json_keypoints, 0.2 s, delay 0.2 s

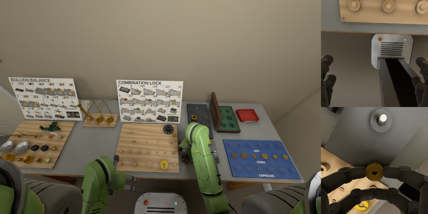R 345 -137 75, 0 0 -100, -81 -59 0, 19, tips 19 -17 131, 18 18 130, -18 5 131, -18 -6 130. L 188 187 121, 0 0 -100, 0 -100 0, 126, tips 18 74 147, 18 -74 147, -18 -74 147, -18 74 147. Base. Camera 105 2 809, 61 1 -79, 2 -100 0
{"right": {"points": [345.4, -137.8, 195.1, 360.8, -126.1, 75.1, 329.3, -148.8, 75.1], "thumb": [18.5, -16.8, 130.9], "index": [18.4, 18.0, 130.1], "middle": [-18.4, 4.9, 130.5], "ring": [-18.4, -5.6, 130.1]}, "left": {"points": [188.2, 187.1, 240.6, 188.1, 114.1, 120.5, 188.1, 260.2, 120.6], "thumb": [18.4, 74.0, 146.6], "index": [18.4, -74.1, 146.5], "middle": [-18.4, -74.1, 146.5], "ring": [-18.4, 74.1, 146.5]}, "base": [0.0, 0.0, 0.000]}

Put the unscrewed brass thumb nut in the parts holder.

{"right": {"points": [350.4, -128.4, 207.2, 360.1, -121.5, 87.2, 339.9, -134.4, 87.3], "thumb": [18.5, -7.2, 125.8], "index": [18.4, 5.7, 123.8], "middle": [-18.4, -7.3, 122.9], "ring": [-18.4, 7.0, 122.8]}, "left": {"points": [188.2, 187.3, 240.6, 188.0, 114.2, 120.6, 188.0, 260.3, 120.5]}, "base": [-0.2, -0.1, 0.000]}
